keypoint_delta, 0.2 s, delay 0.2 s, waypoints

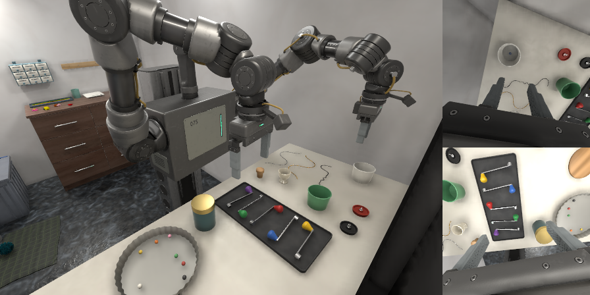R 63 281 443, 0 100 0, -68 0 -74, 110. L 464 319 640, 0 100 0, -68 0 -74, 44. Base. Camera 499, -2 47 88, 100 4 0

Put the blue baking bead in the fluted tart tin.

R500500500 L531577501520500520483501480 B500500500
